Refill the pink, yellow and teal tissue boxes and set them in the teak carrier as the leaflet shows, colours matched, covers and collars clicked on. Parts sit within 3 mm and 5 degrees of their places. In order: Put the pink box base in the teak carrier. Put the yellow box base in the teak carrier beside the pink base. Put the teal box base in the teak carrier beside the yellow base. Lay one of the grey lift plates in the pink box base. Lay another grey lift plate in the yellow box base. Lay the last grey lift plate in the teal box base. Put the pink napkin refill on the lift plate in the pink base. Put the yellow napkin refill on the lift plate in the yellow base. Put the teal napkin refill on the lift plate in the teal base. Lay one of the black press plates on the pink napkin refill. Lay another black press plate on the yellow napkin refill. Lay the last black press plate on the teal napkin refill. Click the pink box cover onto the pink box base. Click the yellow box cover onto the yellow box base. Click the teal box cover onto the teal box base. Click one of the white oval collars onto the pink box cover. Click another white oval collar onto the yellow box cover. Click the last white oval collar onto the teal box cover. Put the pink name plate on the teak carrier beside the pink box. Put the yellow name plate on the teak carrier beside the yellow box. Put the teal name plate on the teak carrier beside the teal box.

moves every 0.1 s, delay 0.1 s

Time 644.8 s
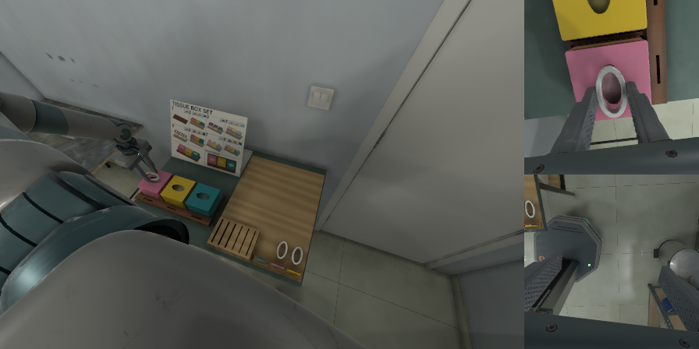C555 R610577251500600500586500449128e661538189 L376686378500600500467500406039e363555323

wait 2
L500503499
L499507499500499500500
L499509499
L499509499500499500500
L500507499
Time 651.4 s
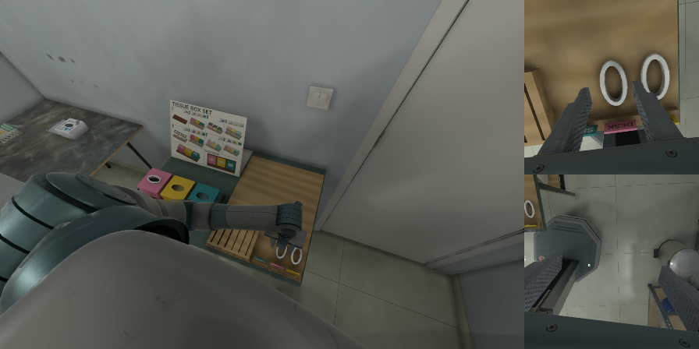C555 R610577251500600500586500449128e660538190 L520700304500600500594500465055e437647312

hold
hold
hold
hold
hold
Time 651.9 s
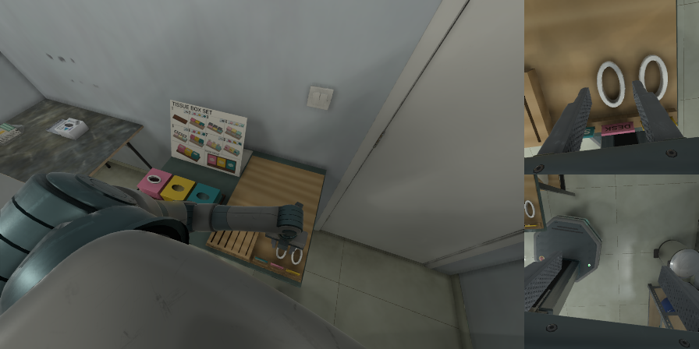C555 R610577251500600500586500449128e660538190 L520700303500600500594500466055e437647312

L498500500
hold
hold
hold
L498505500
L498511500
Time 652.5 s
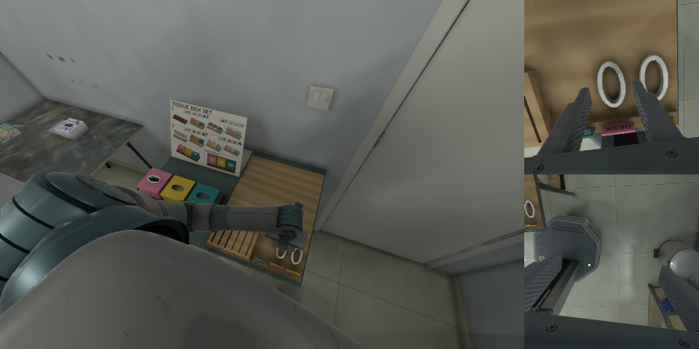C555 R610577251500600500586500449128e660538190 L520700303500600500594500466055e437647312

L498515500500499500500
L499515500
L499513499
L499510499
L499508500
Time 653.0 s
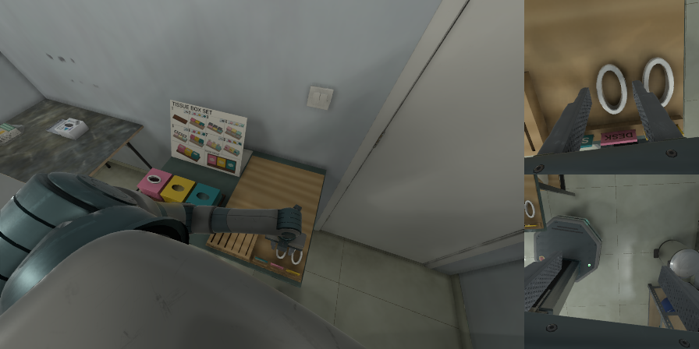C555 R610577251500600500586500449128e660538190 L520706303500600500594500466055e436648310

L499505500
hold
hold
hold
L499500500500500500473
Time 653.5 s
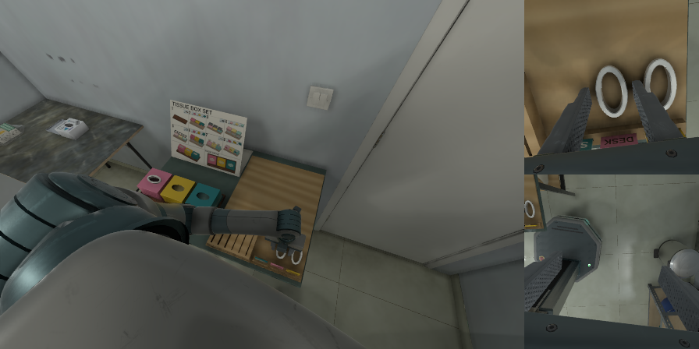C555 R610577251500600500586500449128e660538190 L520708304500600500594500466055e436648310

hold
hold
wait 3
L498490500e501498506
L497480501501501500500e501496509
L492467503501503500500e499493514
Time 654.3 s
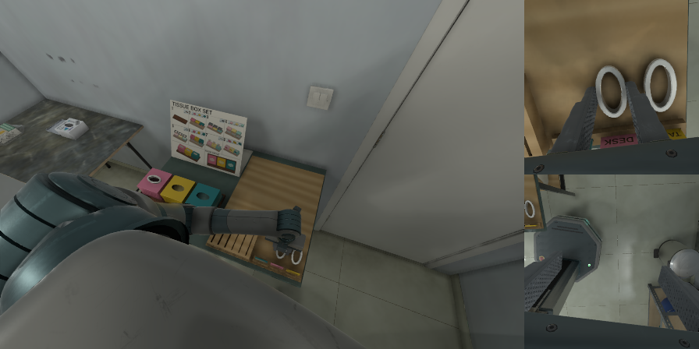C555 R610577251500600500586500449128e660538190 L520708304500600500594500466039e436648310

L485460507500506500500
L472459514500510500500
L460463522499515500500
L448474528500520501500
L441484532500522501500
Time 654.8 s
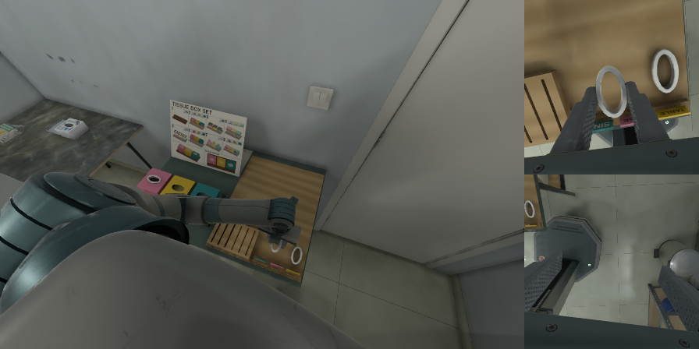C555 R610577251500600500586500449128e660538190 L515695306500600501591500460039e430643318

L438491533500524500500
L437493534500524500500
L437494534499524500500
L437495534500524500500
L437495534500524500500
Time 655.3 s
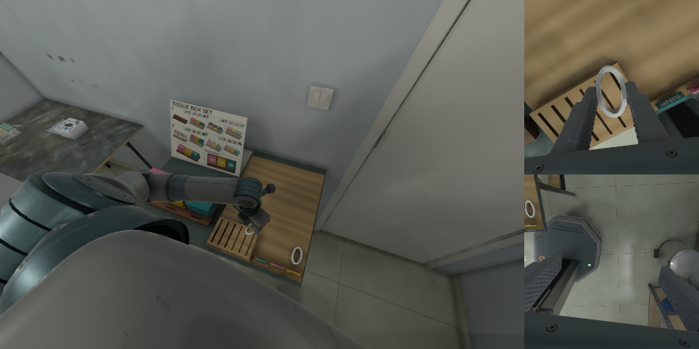C555 R610577251500600500586500449128e660538189 L492689319500600500574500433039e405625327

L437495534500524500500
L437495535500524500500
L437495535500524500500
L437494535500524500500
L438494534500524500500
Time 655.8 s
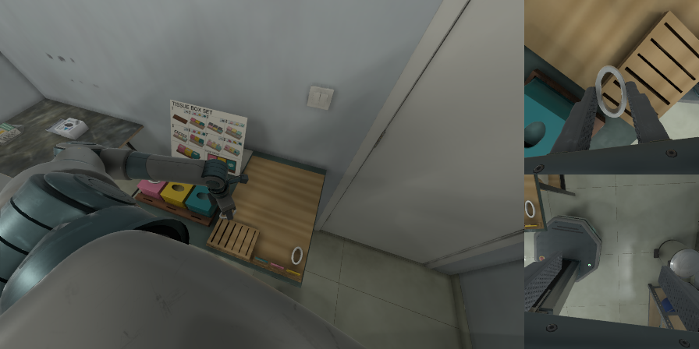C555 R610577251500600500586500449128e661538189 L464687335500600500544500410039e382600330

L438494534501524500500
L438494534501525500500
L438494534501525500500
L437495534500524500500
L437495534500524500500
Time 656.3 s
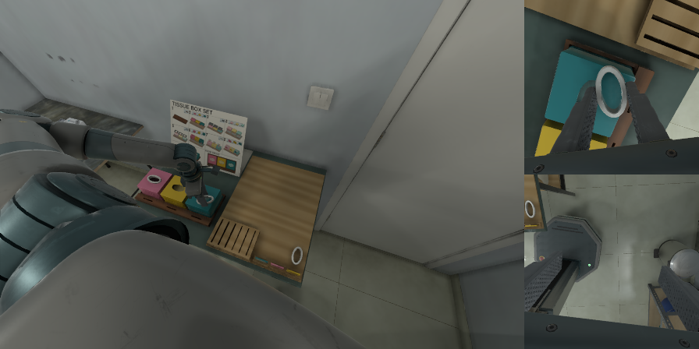C555 R610577251500600500586500449128e661538189 L439685349500600500511500401039e368575327

L437495534501524500500
L439496534501524500500
L441499532501523501500
L453504526501519501500
L467508517501514501500
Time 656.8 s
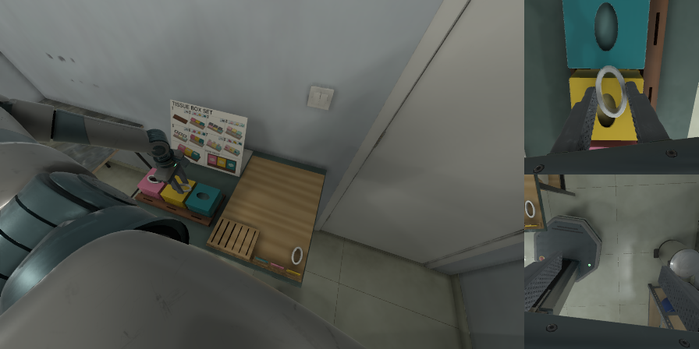C555 R610577251500600500586500449128e661538189 L414684363501600500478500402039e364560324

L482507509
hold
L498501500500501500500
hold
hold
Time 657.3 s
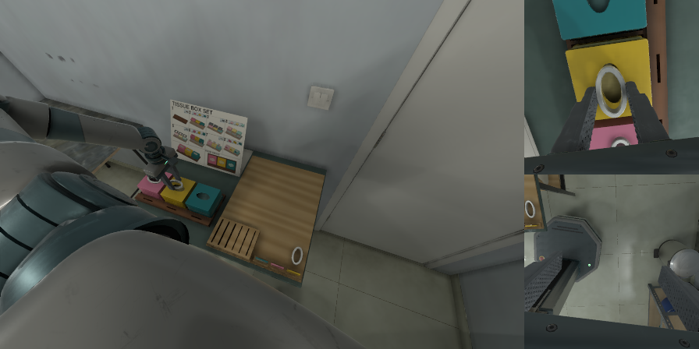C555 R610577251500600500586500449128e661538189 L406686368500600501466500406039e364559324

L500499499
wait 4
L501498499
hold
hold
hold
L501503498
L501507498
L501510498500499500500
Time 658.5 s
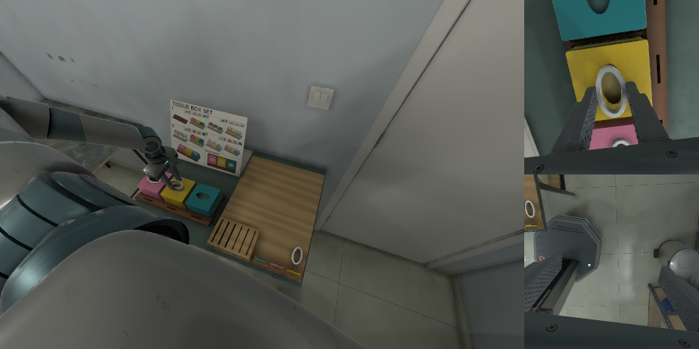C555 R610577251500600500586500449128e661538189 L406686368500600500466500406039e364559324

L500509499
L500508499
L500507499
L500505498
L500503499
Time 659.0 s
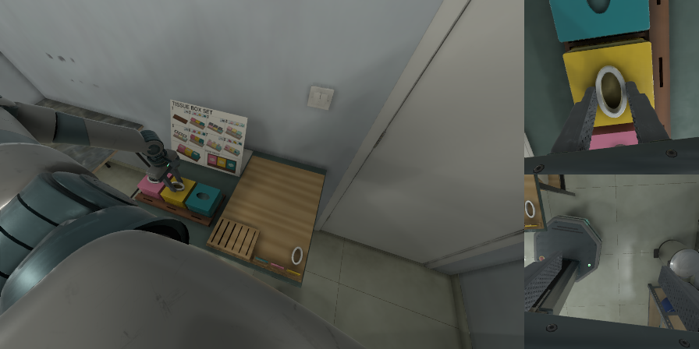C555 R610577251500600500586500449128e661538189 L406690367500600500467500406039e364563324

L500503499
L500505499
L499506498
L500506498
L499507498
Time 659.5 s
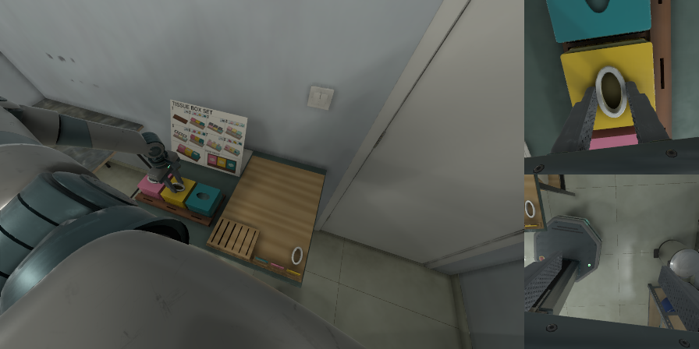C555 R610577251500600500586500449128e661538190 L406692368500600500467500406039e365564325

L499509498
L499510498
hold
hold
hold
L500506498
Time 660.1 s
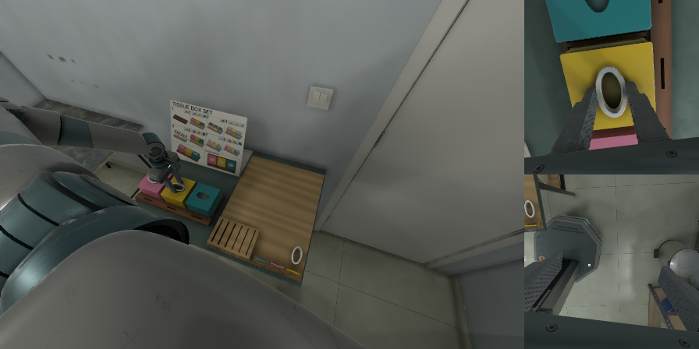C555 R610577252500600500586500449128e660538190 L405693368500600500467500406039e364565325

L500503498
L500501498
L500500499
L500499499
L500499499500500500513
hold
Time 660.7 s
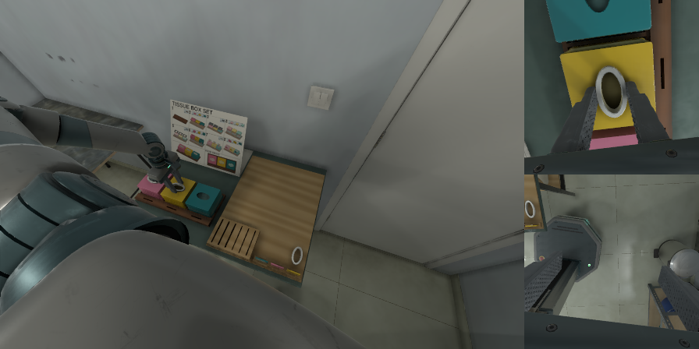C555 R610577251500600500586500449128e661538190 L406692368500600500467500406039e365564325

hold
hold
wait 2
L502491498
L506482496500498500503
L518475489500494500500
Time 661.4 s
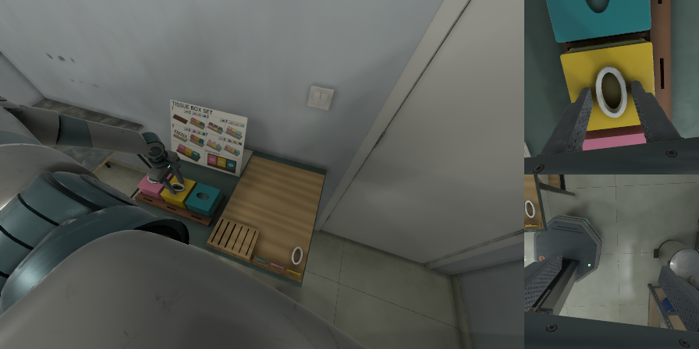C555 R610577251500600500586500449128e661538189 L406692367500600500467500406053e365564324

L532476481500489500500
L546483474500484500500
L555492470500481500500
L559500467500480500500
L561504466500479500500
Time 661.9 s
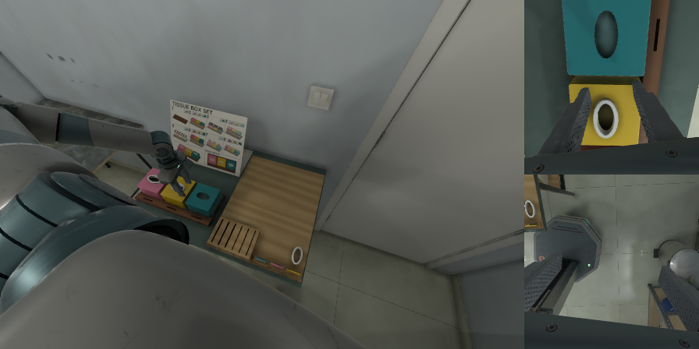C555 R610577251500600500586500449128e661538190 L421685359500600500485500401055e364563325

L561505466500479500500e517544510
L561505466500479499500e520546510
L561505466500479499500
L561506466500479500500
L561506466500478500500
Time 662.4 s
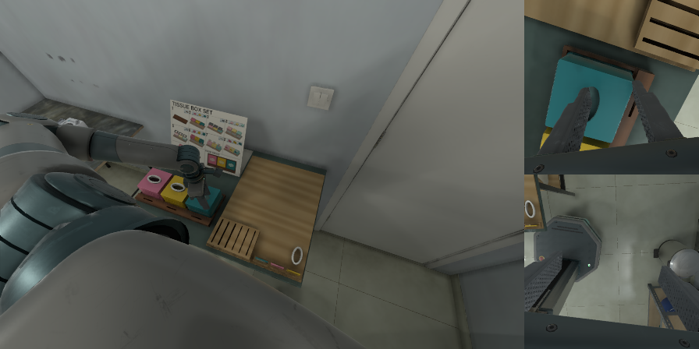C555 R610577251500600500586500449128e661538190 L446687346500600500514500401055e371580328

L561506466500478500500
L561506467500479500500
L561506467500479500500
L561505466500479500500
L561505466500479500500
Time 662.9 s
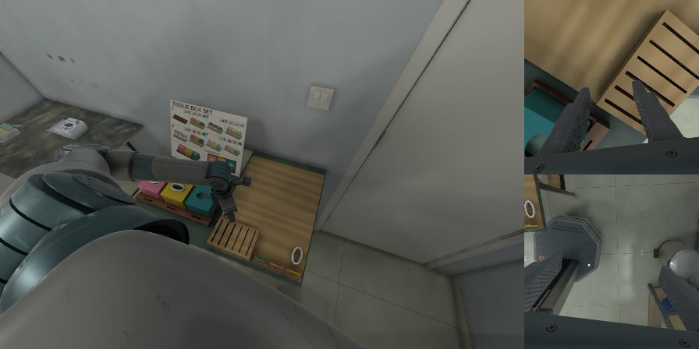C555 R610577251500600500586500449128e661538189 L471690333500600500543500410055e386604330

L560505466500479500500
L560506466500479500500
L560506466500479500500e563550488
L561506466500479499500
L560506466501479499500
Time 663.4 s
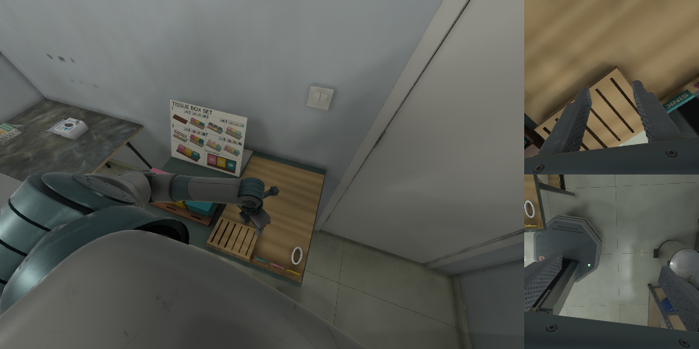C555 R610577251500600500586500449128e660538190 L493692321499600500566500424055e409628327

L560506466500479500500
L560506466500479500500
L560506467500479500500
L559508467501479499500
L555510469501481499500
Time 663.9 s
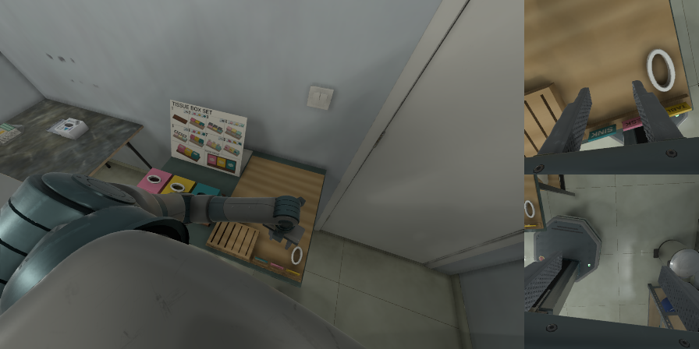C555 R610577251500600500586500449128e660538190 L520695306499600500586500450055e435644317

L543512475501485499500
L529513483500490499500e529509483
L515510491500494499500
hold
hold
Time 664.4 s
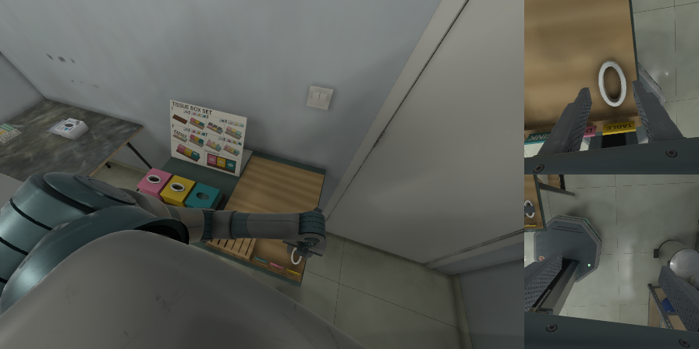C555 R610577251500600500586500449128e660538190 L535700298500600500594500466055e452651307

hold
hold
hold
hold
hold
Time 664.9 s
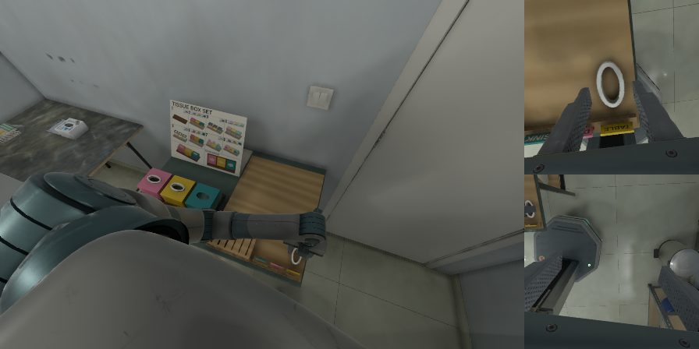C555 R610577251500600500586500449128e660538190 L535700298500600500594500466055e452651307

L497500500
hold
hold
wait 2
L499505500
L499511500
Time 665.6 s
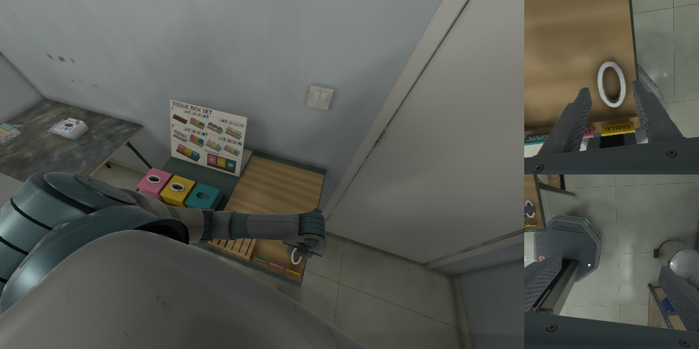C555 R610577251500600500586500449128e660538190 L535700298500600500594500466055e452651307

L499515500
L499515500
L499512500500500500500
L499510500
L499507500
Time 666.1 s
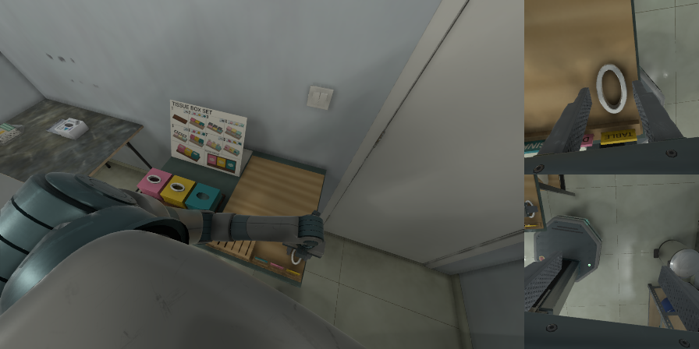C555 R610577251500600500586500449128e660538190 L535705298500600500594500466055e451651306

L499505500
hold
hold
hold
L499500500500500500473
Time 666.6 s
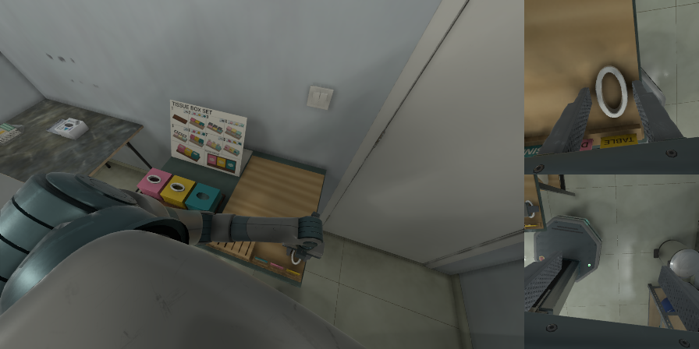C555 R610577251500600500586500449128e660538190 L535708298500600500594500466055e451651305

hold
hold
hold
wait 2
L498490500
L497480500500501500500
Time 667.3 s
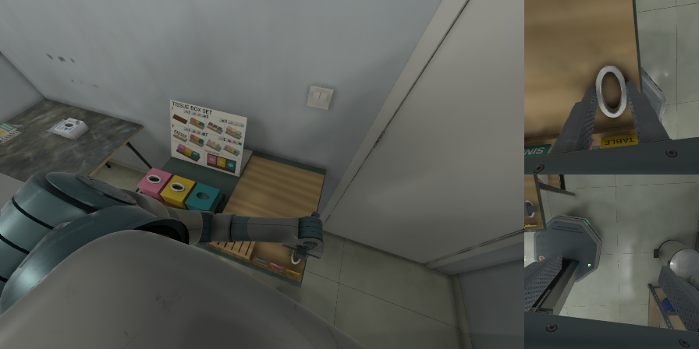C555 R610577251500600500586500449128e660538190 L535708298500600500594500466039e451651305

L493467503500503500500
L486460507500506500500e496490520
L475459514500511500500e485478542
L463464521500516500500e474464563
L454474527500520501500e463452573
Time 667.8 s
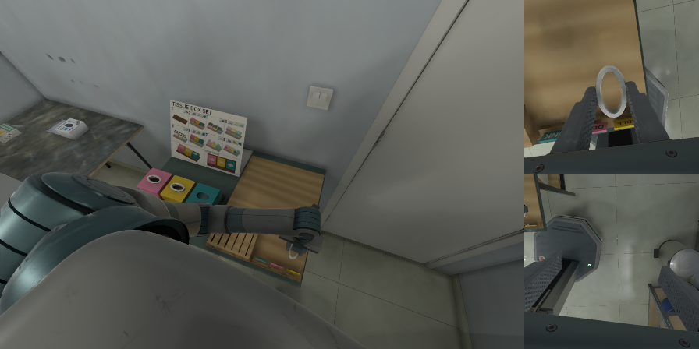C555 R610577251500600500586500449128e660538190 L531696300500600500592500461039e449649311

L448483529499523501500e453451564
L445490530499524501500e447454547
L444493530499524501500e443459533
L445494530499524501500e442460525
L446495531499524500500e442459520
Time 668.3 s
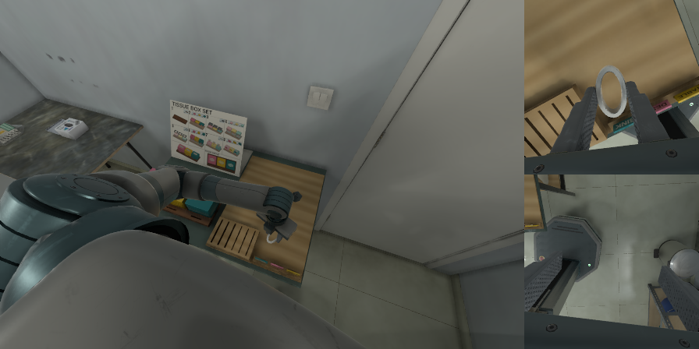C555 R610577251500600500586500449128e660538189 L510689313500600501574500432039e431631334

L446495531500524500500e443457516
L446495531500524500500e443457510
L446495531500524500500e444458504
L446495531500524500500
L446495531500524500500
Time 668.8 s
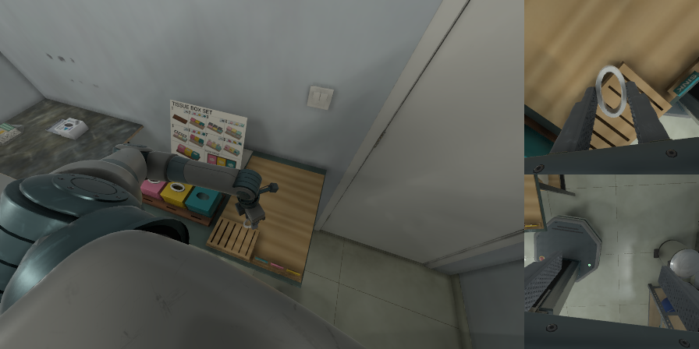C555 R610577251500600500586500449128e660538189 L488687326500600500547500412039e407614339

L447495531500524500500
L447495531500524500500
L447495531500524500500
L446495531500524500500
L446495531501524500500
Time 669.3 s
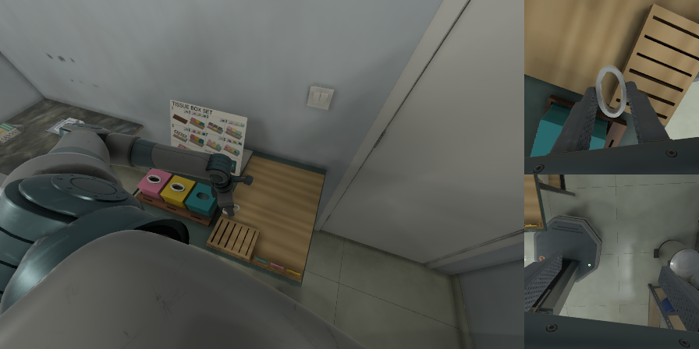C555 R610577251500600500586500449128e660538189 L467685338500600500514500401039e387595338

L446495530501524500500
L446495530501524500500
L447497530500524500500
L449500529500523500500
L459504524500518500500
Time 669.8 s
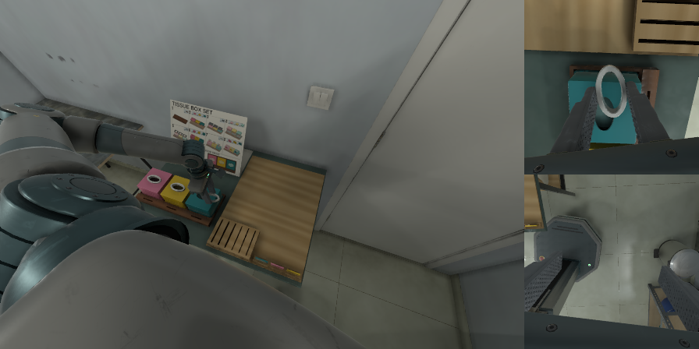C555 R610577251500600500586500449128e661538189 L446684351500600500481500402039e374577333

L470508517501513500500
L484507509
hold
hold
hold
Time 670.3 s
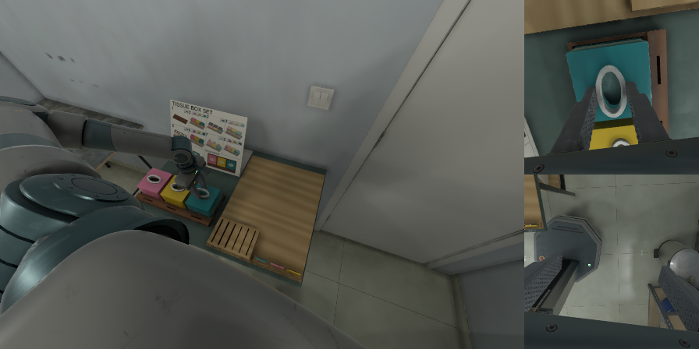C555 R610577251500600500586500449128e661538189 L436686357500600500467500406039e370572330

hold
L500499499500501500500
L500500499500500500500
L499503499500499500500
L499507499500497500500
L499509498500496500500
L500510499
L500508499
